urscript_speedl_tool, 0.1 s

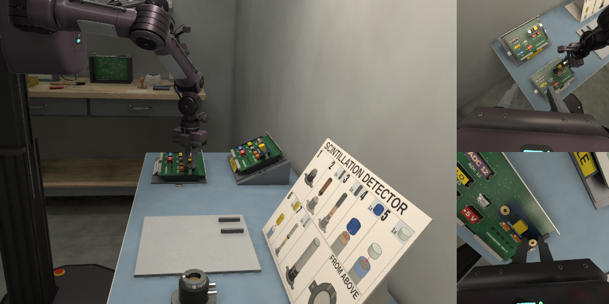R -115 456 1216, 0 100 0, 91 0 -42, 21. L -164 182 1481, 42 87 -27, -55 0 -84, 60. Base. Camera 1321, 1 32 95, 100 -4 0

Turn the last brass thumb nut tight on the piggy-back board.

speedl(in_tool([-0.006, 0.006, -0.038, 0.00, -0.01, -0.41]), a=5) # right
rq_move(206) # right
speedl(in_tool([0.000, 0.000, 0.000, 0.00, 0.00, 0.00]), a=5) # left
rq_move(117) # left
set_base([0.000, 0.000, 0.00])
